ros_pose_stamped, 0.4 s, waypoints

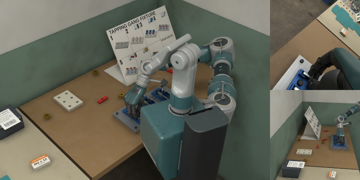R 407 9 50, -6 4 -100, -45 89 6, 1, tips 16 39 124, 24 55 125, 8 53 126, -10 43 56, -22 42 51. Base. Camera -713 475 1159, 72 -30 -62, -38 -92 0
pose: {position: {x: 0.4067, y: 0.0092, z: 0.0503}, orientation: {x: 0.231, y: -0.972, z: -0.024, w: 0.025}}
gripper: {position: 0.0006}
thumb: {thumb_x: 0.0157, thumb_y: 0.0387, thumb_z: 0.1243}
index: {index_x: 0.0238, index_y: 0.0551, index_z: 0.1251}
middle: {middle_x: 0.0080, middle_y: 0.0534, middle_z: 0.1255}
ring: {ring_x: -0.0105, ring_y: 0.0432, ring_z: 0.0558}
little: {little_x: -0.0221, little_y: 0.0421, little_z: 0.0511}
base: {forward: 0.0000, left: 0.0000, turn_left: 0.000}

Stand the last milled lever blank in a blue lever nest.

pose: {position: {x: 0.4068, y: 0.0092, z: 0.0506}, orientation: {x: 0.231, y: -0.972, z: -0.024, w: 0.024}}
gripper: {position: 0.0029}
thumb: {thumb_x: 0.0157, thumb_y: 0.0377, thumb_z: 0.1243}
index: {index_x: 0.0237, index_y: 0.0570, index_z: 0.1253}
middle: {middle_x: 0.0081, middle_y: 0.0552, middle_z: 0.1259}
ring: {ring_x: -0.0107, ring_y: 0.0435, ring_z: 0.0555}
little: {little_x: -0.0214, little_y: 0.0413, little_z: 0.0508}
base: {forward: 0.0000, left: 0.0001, turn_left: 0.000}
